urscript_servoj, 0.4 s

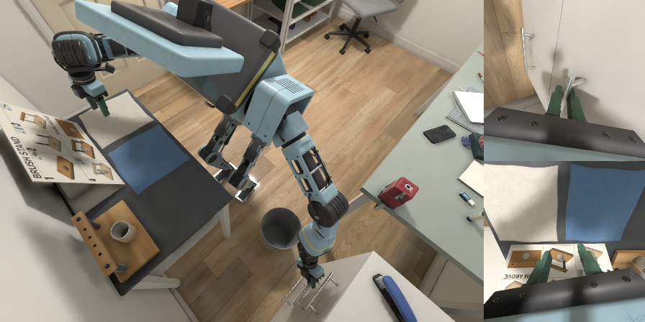R joints 100 55 -42 127 88 -115 54, 434 -271 943, 15 3 -99, -20 98 0, 50. L joints 56 64 -107 59 -17 -32 103, 250 723 436, 32 58 -75, 4 78 62, 12. Torso joints 319. Base. Camera 497 475 1567, -38 -32 -87, -69 72 3
servoj([1.7378, 0.9535, -0.7345, 2.2229, 1.5408, -2.0147, 0.9369]) # right
rq_move(139) # right
servoj([0.9701, 1.1203, -1.8684, 1.0226, -0.2913, -0.5556, 1.8040]) # left
rq_move(228) # left
set_torso([0.319])
set_base([0.000, 0.000, 0.0000])

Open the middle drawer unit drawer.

servoj([1.7371, 0.9546, -0.7340, 2.2239, 1.5412, -2.0141, 0.9369]) # right
servoj([1.0228, 1.1375, -1.9230, 1.2914, -0.1993, -0.7929, 1.7075]) # left
rq_move(254) # left
set_base([0.000, 0.000, -0.0001])
